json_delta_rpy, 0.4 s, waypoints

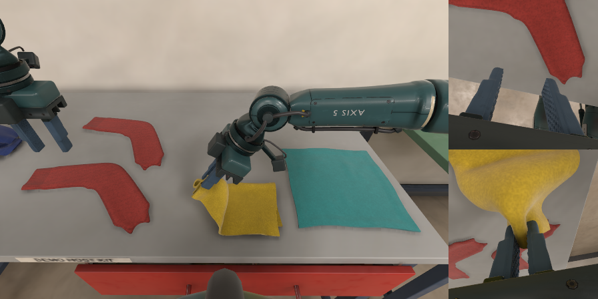R 420 36 278, 0 53 -85, -100 0 0, 10. L 433 337 368, 0 0 -100, 0 -100 0, 45. Base. Head 0 41. Camera 114 0 636, 75 0 -66, 0 -100 0

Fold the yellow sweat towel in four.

{"right": {"position": {"x": -0.1, "y": -48.4, "z": 0.8}, "rotation": {"roll": 14.1, "pitch": -0.1, "yaw": 0.0}, "grip": 0.05}, "left": {"position": {"x": 0.2, "y": -0.1, "z": -0.1}}, "base": {"forward": 0.0, "left": 0.2, "turn_left": 0.0}}
